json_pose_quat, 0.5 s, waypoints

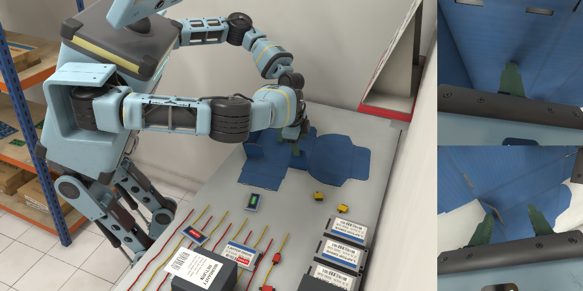R 595 56 76, 26 28 -92, 27 90 35, 60. L 539 169 21, -9 -27 -96, 94 -34 1, 0. Base. Camera 477 -1034 806, -12 82 -57, 99 14 -1
{"right": {"position": [0.595, 0.056, 0.076], "rotation": [0.108, 0.155, 0.969, 0.161], "gripper": 0.060}, "left": {"position": [0.539, 0.169, 0.021], "rotation": [0.085, 0.809, 0.570, -0.114], "gripper": 0.000}, "base": [0.000, 0.000, 0.000]}

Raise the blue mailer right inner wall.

{"right": {"position": [0.517, 0.004, 0.108], "rotation": [0.099, 0.150, 0.977, 0.111], "gripper": 0.100}, "left": {"position": [0.487, 0.189, 0.095], "rotation": [0.144, 0.804, 0.573, -0.071], "gripper": 0.044}, "base": [0.000, 0.000, 0.001]}
